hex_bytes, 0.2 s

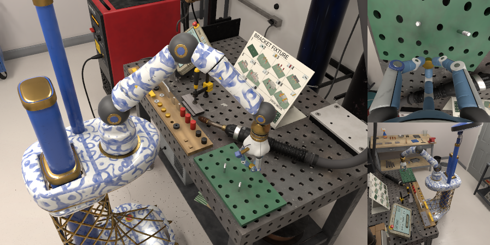R 256 936 819, -1 100 1, -12 -1 99, 17, tips 0 -17 145, 13 8 146, -15 9 146. Base. Camera 1031, 0 66 75, 100 0 0

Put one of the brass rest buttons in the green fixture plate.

7D37C29167F580180EE42800800800800800800800800800800800800
